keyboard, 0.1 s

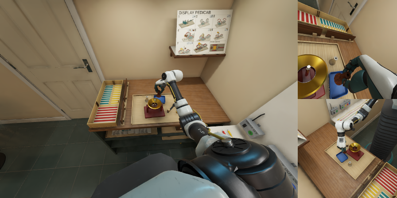R 85 574 597, 0 100 -1, -75 1 66, 13, tips 15 33 124, 24 61 125, 6 62 125, -10 43 56, -22 42 51. Camera 1551, 0 74 67, 100 0 0

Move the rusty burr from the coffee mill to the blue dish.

> d5 f13 w10 x13
